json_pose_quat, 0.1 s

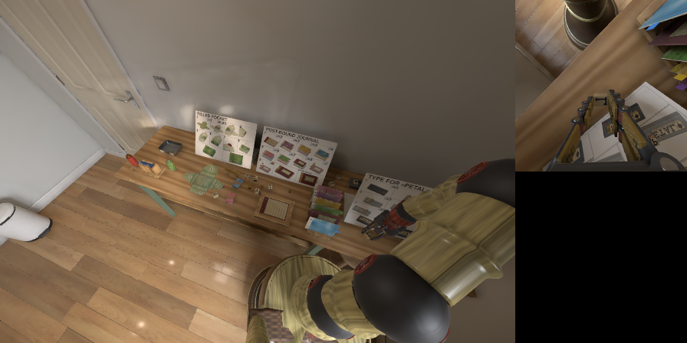R 301 -360 67, -1 0 -100, 85 52 0, 29. Base. Camera 48 186 928, 59 1 -81, 1 -100 0
{"arm": {"position": [0.301, -0.360, 0.067], "rotation": [0.003, -0.490, -0.872, 0.001], "gripper": 0.029}, "base": [0.000, 0.000, 0.000]}

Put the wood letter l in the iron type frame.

{"arm": {"position": [0.328, -0.337, 0.108], "rotation": [0.007, -0.396, -0.918, 0.003], "gripper": 0.026}}
